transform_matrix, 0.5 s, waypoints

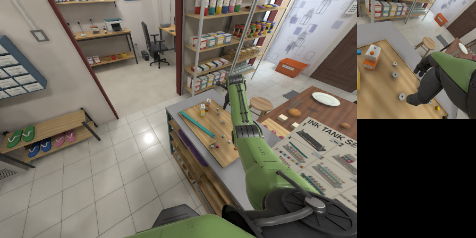R 633 -453 156, -12 10 -99, 60 -79 -15, 58, tips 15 10 124, 24 83 125, 6 84 125, -10 40 66. Base. Camera 126 -18 683, 65 -14 -75, -21 -98 0
matrix: 0.793 0.598 -0.120 0.633 0.609 -0.787 0.103 -0.453 -0.033 -0.155 -0.987 0.156; gripper: 0.058; thumb: 0.015 0.010 0.124; index: 0.024 0.083 0.125; middle: 0.006 0.084 0.125; ring: -0.010 0.040 0.066
base: 0.000 0.000 0.000

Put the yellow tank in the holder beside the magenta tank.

matrix: 0.346 0.936 -0.064 0.707 0.934 -0.350 -0.069 -0.353 -0.087 -0.035 -0.996 0.139; thumb: 0.015 0.011 0.124; middle: 0.006 0.083 0.125
